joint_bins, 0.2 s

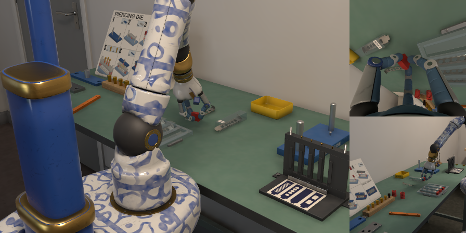R joints -1 24 39 119 -43 33 -55, 456 229 55, 29 5 -95, -55 83 -12, 19, tips 0 -21 146, 7 4 147, -20 14 148. Torso joints 496. Base. Camera -522 -790 663, 61 69 -40, 74 -67 -4

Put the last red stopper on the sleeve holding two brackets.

129 127 123 132 126 123 135 8 128 128 128 128 128 128 128 128 128 128 128 128 128
